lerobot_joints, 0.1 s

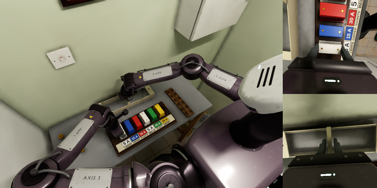R joints 90 -14 -118 53 -61 -4 -17, 592 100 914, 36 -1 -93, -3 -100 0, 25. L joints 104 63 -126 116 -56 4 -130, 404 231 922, 0 -24 -97, -100 0 0, 71. Torso joints 789. Base. Camera 83 298 1734, 48 -30 -82, -51 -86 2
{"right_j1.pos": 90.3, "right_j2.pos": -14.4, "right_j3.pos": -117.7, "right_j4.pos": 53.3, "right_j5.pos": -60.9, "right_j6.pos": -4.1, "right_j7.pos": -16.5, "right_grip.pos": 23, "left_j1.pos": 104.4, "left_j2.pos": 63.3, "left_j3.pos": -126.0, "left_j4.pos": 116.2, "left_j5.pos": -55.7, "left_j6.pos": 4.5, "left_j7.pos": -129.7, "left_grip.pos": 65, "t1.pos": 789.5, "forward.pos": 0.0, "left.pos": 0.0, "turn_left.pos": 0.0}

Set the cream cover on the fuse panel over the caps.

{"right_j1.pos": 90.2, "right_j2.pos": -14.7, "right_j3.pos": -117.7, "right_j4.pos": 52.9, "right_j5.pos": -60.9, "right_j6.pos": -4.0, "right_j7.pos": -16.6, "right_grip.pos": 1, "left_j1.pos": 101.9, "left_j2.pos": 63.1, "left_j3.pos": -125.1, "left_j4.pos": 115.2, "left_j5.pos": -54.9, "left_j6.pos": 3.6, "left_j7.pos": -130.7, "left_grip.pos": 56, "t1.pos": 789.7, "forward.pos": 0.0, "left.pos": -0.1, "turn_left.pos": 0.0}
